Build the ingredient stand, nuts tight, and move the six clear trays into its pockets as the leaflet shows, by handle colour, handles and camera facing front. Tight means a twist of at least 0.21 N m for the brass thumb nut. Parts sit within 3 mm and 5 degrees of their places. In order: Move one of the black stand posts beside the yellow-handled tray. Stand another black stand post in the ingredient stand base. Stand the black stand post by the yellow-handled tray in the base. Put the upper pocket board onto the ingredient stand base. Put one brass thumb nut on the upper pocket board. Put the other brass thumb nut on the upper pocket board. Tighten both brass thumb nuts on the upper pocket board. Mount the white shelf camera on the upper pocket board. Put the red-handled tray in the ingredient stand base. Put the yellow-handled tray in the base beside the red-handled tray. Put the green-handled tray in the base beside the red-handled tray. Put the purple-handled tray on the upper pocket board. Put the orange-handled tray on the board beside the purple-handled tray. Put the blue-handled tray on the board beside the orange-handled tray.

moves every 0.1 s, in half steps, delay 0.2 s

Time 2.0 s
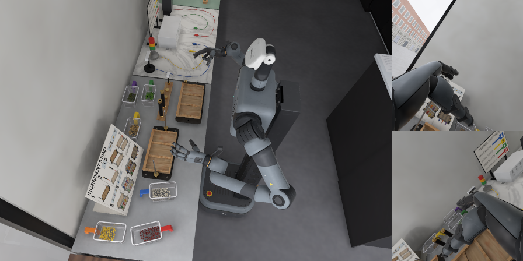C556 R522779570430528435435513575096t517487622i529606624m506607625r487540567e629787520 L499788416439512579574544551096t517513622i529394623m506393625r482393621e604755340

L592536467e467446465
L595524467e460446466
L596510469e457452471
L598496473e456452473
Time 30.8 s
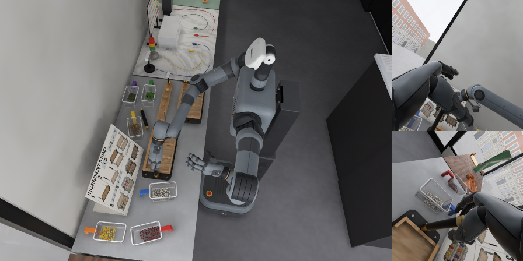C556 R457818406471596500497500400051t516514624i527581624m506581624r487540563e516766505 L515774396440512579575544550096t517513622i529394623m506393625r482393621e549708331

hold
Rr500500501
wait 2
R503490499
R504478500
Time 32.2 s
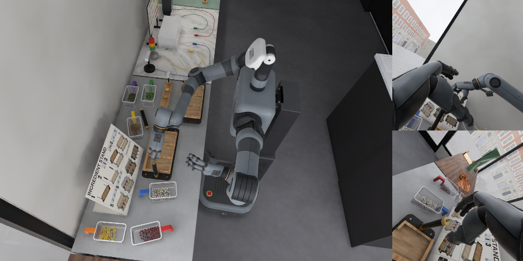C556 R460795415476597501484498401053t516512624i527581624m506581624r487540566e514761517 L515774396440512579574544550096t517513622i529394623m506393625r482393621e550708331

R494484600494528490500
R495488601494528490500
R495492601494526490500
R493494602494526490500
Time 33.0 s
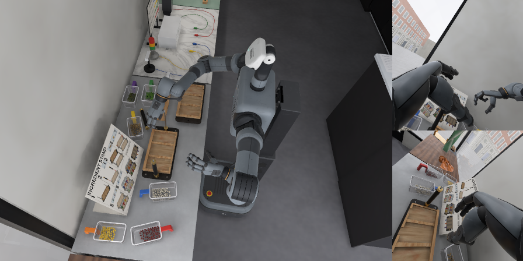C556 R458789459490600498446493416053t516512624i527581624m506581624r487540566e530765547 L515774396440512579575544550096t517513622i529394623m506393625r482393621e549708331

R496492588494522494500
R498490572496518495500
R497490549498510496500
R498492529498506499500
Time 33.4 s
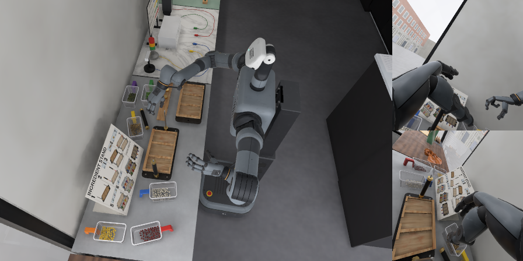C556 R457787478494600494432492427053t516512624i527581624m506581624r487540566e539765557 L515774397440512579575544550096t517513622i529394623m506393625r482393621e549708331

R499496513
hold
hold
B500500501
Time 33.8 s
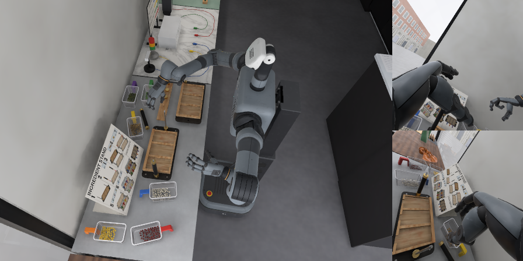C556 R457786482495600493430491429053t516512624i527581624m506581624r487540566e541764559 L515774396440512579575544550096t517513622i529394623m506393625r482393621e549708331

B498500510
B495500527
R502498497 B492500546
R504496493 L506500494 B490499558
B489499563
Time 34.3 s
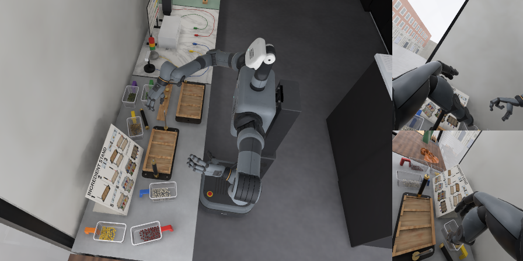C556 R456787475495600493434491426053t516512624i527581624m506581624r487540566e536764555 L519774393436512576572544554096t517513622i529394623m506393625r482393621e560708328

R502500497 B489499560
B490500550
B493500536
R497500505 B497500517
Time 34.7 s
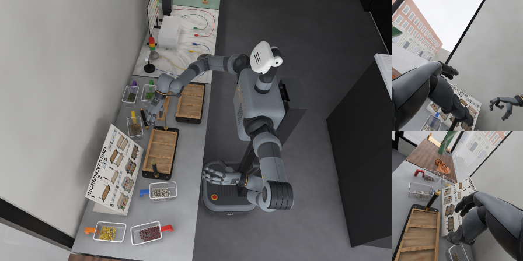C556 R460786449496600493448492415053t516512624i527581624m506581624r487540566e522764543 L537774379423512563561544566096t517513622i529394623m506393625r482393621e587708324

R497500505
L494500503
hold
hold
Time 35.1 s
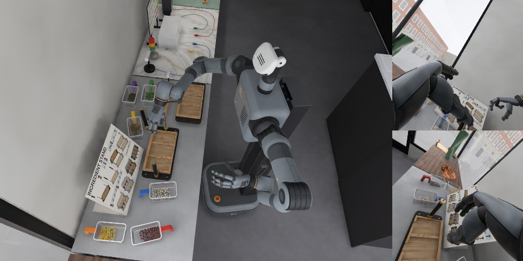C556 R461786443497600492453492412053t516512624i527581624m506581624r487540566e520764541 L541774377420512559558544569096t517513622i529394623m506393625r482393621e592708324

hold
hold
hold
hold
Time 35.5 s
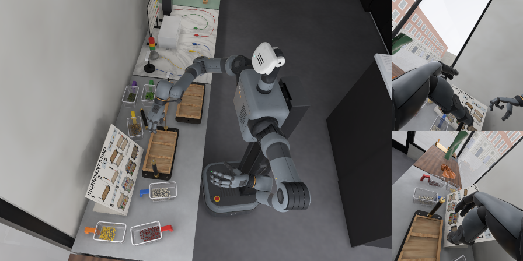C556 R461786443497600492452492413053t516512624i527581624m506581624r487540566e520764541 L541774378420512559558544569096t517513622i529394623m506393625r482393621e592708324

R495506509500502500500t500504500i500496500m500496500
R492514518498504499500t500505500i500495500m500495500
R485524535497508498500t500505500m500495500
R475534552498512496500t500504500i500496500m500496500
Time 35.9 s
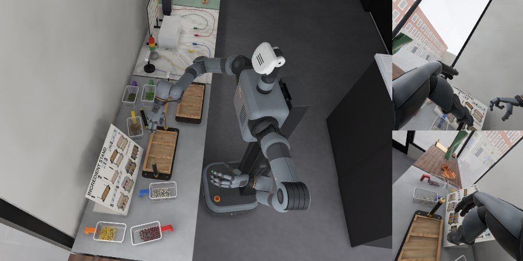C556 R460787444497600492451492413049t516514624i526579624m506579624r487540566e521765542 L540774378420512559558544569096t517513622i529394623m506393625r482393621e592708324

R466544568496516495500i500499500m500499500
R461550577494518494500t501508499i500496500m500496499r500500498
R461550581492522493500t500501500i500500501m500499500r500500501
R462550582491522495500t501508499i500496500m500496500r500500499
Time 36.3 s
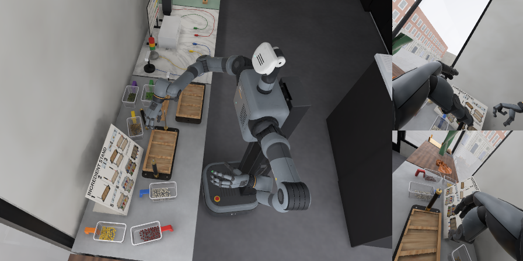C556 R454795457499599489443491419040t517518624i526575624m506575624r487540566e528766548 L541774378420512559558544569096t517513622i529394623m506393625r482393621e592708324

R462548582491524495500t500498500i500500501m500501501r500500501
R465548581491526495500i500500499
R464550583491526495500i500501500
R466552584491526495500
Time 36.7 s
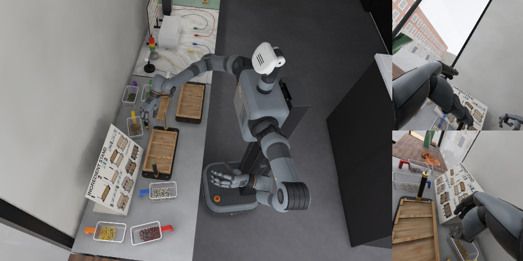C556 R446806474501598483429489431034t517523623i526573625m506573625r487540566e535768552 L541774378420512559558544569096t517513622i529394623m506393625r482393621e592708324

R467552582491526495500
R468554581492524498500
R467558578492522498500
R468560576492522498500
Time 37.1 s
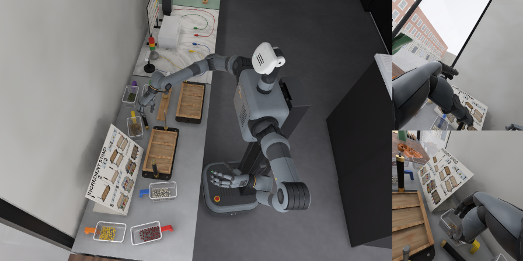C556 R437819495501597475415487449037t517520623i526574625m506574625r487540567e539770554 L541774378420512559558544569096t517513622i529394623m506393625r482393621e592708324

R469564574492520498500
R472566569493520501500
R476566555495518501500
R482562540496514500500
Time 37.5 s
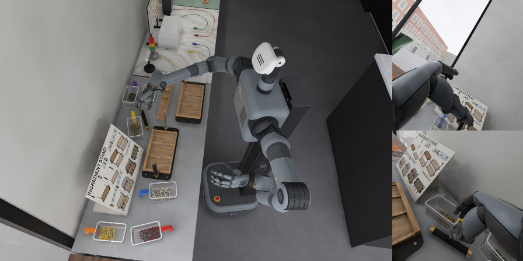C556 R431831509499595469409486461037t517520623i526574625m506574625r487540567e539773551 L541774378420512559558544569096t517513622i529394623m506393625r482393621e592708324

R488544521498510499500
R496528507498506499500
R499514502
hold
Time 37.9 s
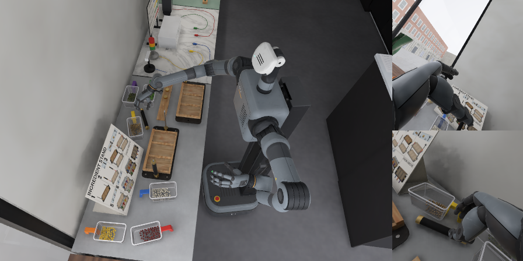C556 R427843516496594466406486471037t517520623i526574625m506574625r487540567e537776546 L540774378420512559558544569096t517513622i529394623m506393625r482393621e592708324

hold
hold
R500508496
R500518491
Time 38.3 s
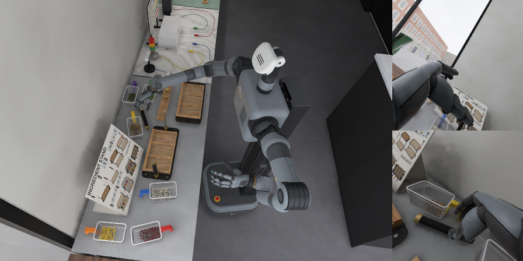C556 R427844516496594466405485471037t517520623i526574625m506574625r487540567e536776546 L541774378420512559558544569096t517513622i529394623m506393625r482393621e592708324

R499530490
R499542490
R500548488
R499546490
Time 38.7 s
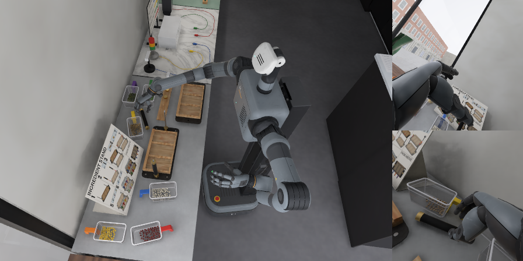C556 R427851514496594466405486471037t517520623i526574625m506574625r487540567e535778542 L541774378420512559558544569096t517513622i529394623m506393625r482393621e592708324

R499536495
R499522497
R501512498
hold
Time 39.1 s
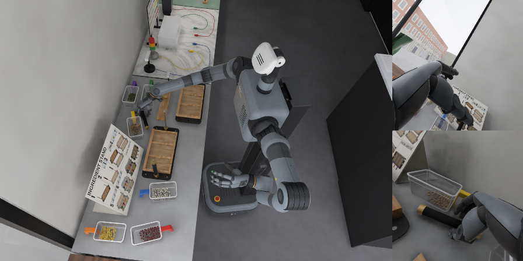C556 R427859512496594466405486471037t517520623i526574625m506574625r487540567e532780537 L540774378420512559558544569096t517513622i529394623m506393625r482393621e592708324

hold
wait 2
R499500502
hold
R499500502
